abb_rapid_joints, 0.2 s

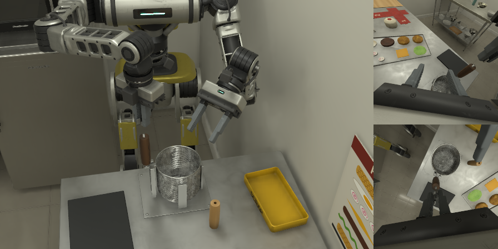R joints 103 11 -86 63 -81 102 -85, 520 -42 1135, 0 0 -100, 66 75 0, 14. L joints 43 8 -7 105 42 -95 165, 561 105 1118, 59 -56 -58, -69 -73 0, 57. Torso joints 458. Camera 1418 -7 1891, -75 6 -65, 9 100 0
T_ROB_R: MoveAbsJ [103.4,10.5,-85.7,62.9,-81.1,101.9,-85.1], vmax, fine, tool0;
T_ROB_R: g_MoveTo 13.9;
T_ROB_L: MoveAbsJ [43.2,8.2,-6.9,104.9,41.6,-94.6,164.9], vmax, fine, tool0;
T_ROB_L: g_MoveTo 57.1;
Set_torso [457.8];

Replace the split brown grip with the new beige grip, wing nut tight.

T_ROB_R: MoveAbsJ [103.6,11.7,-86.1,62.8,-83.8,99.0,-86.5], vmax, fine, tool0;
T_ROB_R: g_MoveTo 0.3;
T_ROB_L: MoveAbsJ [43.1,8.1,-7.0,105.0,41.8,-94.6,164.6], vmax, fine, tool0;
